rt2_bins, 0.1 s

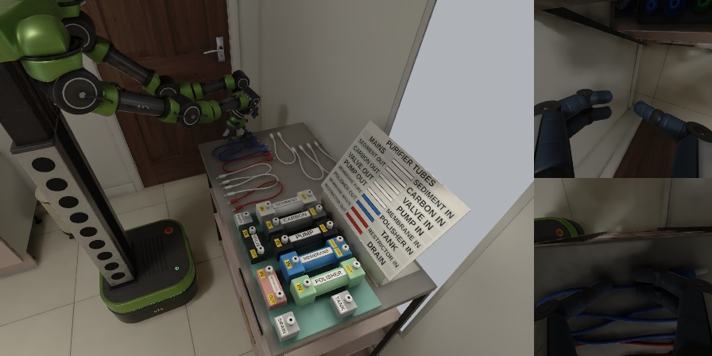R 596 58 852, 1 0 -100, 100 0 1, 26, tips 0 -22 129, 12 20 130, -12 22 128. L 725 221 850, 48 0 -88, -88 0 -48, 26, tips 0 22 129, 12 -21 131, -12 -21 131. Base. Camera 277 -1088 1757, 28 66 -70, 93 -38 1

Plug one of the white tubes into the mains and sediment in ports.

0 128 128 128 128 128 128 185 128 128 128 128 128 128 128 128 128 128 128 128 128 128 128 202 128 128 128 128 128 128 128 128 128 128 128 128
